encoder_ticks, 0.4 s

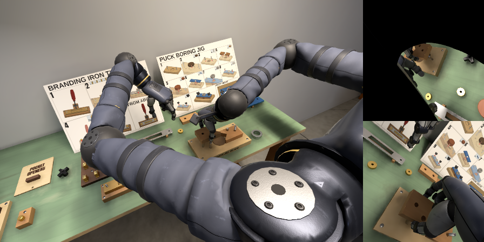R joints 86 4 -96 113 50 -101 112, 423 75 979, 0 0 -100, 100 -8 0, 33, tips 15 14 124, 15 78 125, 6 45 63, -10 43 56, -22 42 51. L joints 78 33 -67 67 112 -108 -94, 540 191 1033, 0 0 -100, 70 71 0, 42, tips 15 -8 124, 15 -85 126, 7 -43 74, -10 -40 66, -21 -40 60. Torso joints 723. Base. Camera 45 340 1454, 68 -30 -67, -48 -88 -9
3028,2097,956,3335,2614,904,3324,33,15,14,124,15,78,125,6,45,63,-10,43,56,-22,42,51,2937,2428,1291,2815,3319,822,974,42,15,-8,124,15,-85,126,7,-43,74,-10,-40,66,-21,-40,60,723,0,0,2048

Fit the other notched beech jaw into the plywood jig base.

3020,2099,948,3334,2604,911,3325,18,17,44,117,18,49,118,6,45,63,-10,42,56,-21,42,51,2937,2428,1291,2815,3319,822,974,42,15,-8,124,15,-86,126,7,-44,73,-10,-40,66,-21,-40,59,723,0,0,2048
